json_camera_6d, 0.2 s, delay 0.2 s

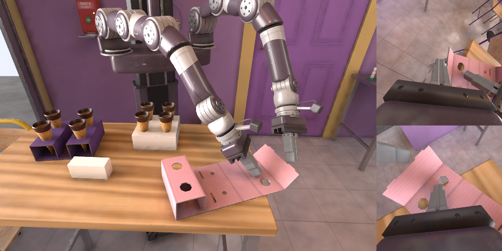R 196 132 632, 60 78 17, -38 46 -80, 0. L 307 96 644, 1 98 -20, -92 -7 -39, 0. Base. Camera 1307, 0 -86 -50
{"right": {"position": [0.196, 0.132, 0.632], "rotation": [0.705, -0.420, -0.572, -0.378, 0.461, -0.803], "gripper": 0.000}, "left": {"position": [0.307, 0.096, 0.644], "rotation": [0.400, -0.190, -0.896, -0.916, -0.071, -0.394], "gripper": 0.000}, "base": [0.000, 0.000, 0.000]}

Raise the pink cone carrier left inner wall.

{"right": {"position": [0.144, 0.137, 0.616], "rotation": [0.705, -0.420, -0.572, -0.378, 0.460, -0.803], "gripper": 0.000}, "left": {"position": [0.309, 0.111, 0.655], "rotation": [0.427, -0.191, -0.884, -0.904, -0.115, -0.411], "gripper": 0.000}, "base": [0.000, 0.000, 0.001]}
